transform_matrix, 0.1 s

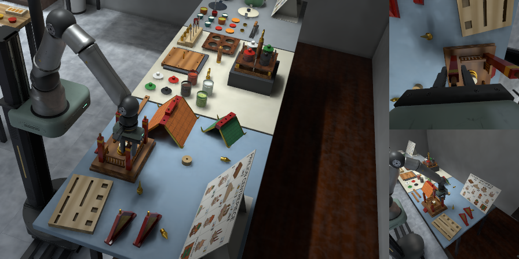R 492 -150 1008, 0 -1 -100, -100 -3 0, 34. Base. Camera 990 -1183 2149, -17 73 -66, 95 31 10
matrix: 0.033 -0.999 -0.002 0.492 -0.999 -0.033 -0.011 -0.150 0.011 0.002 -1.000 1.008; gripper: 0.034
base: 0.000 0.000 0.000

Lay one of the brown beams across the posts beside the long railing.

matrix: 0.033 -0.999 -0.001 0.493 -0.999 -0.033 -0.011 -0.150 0.011 0.002 -1.000 1.026
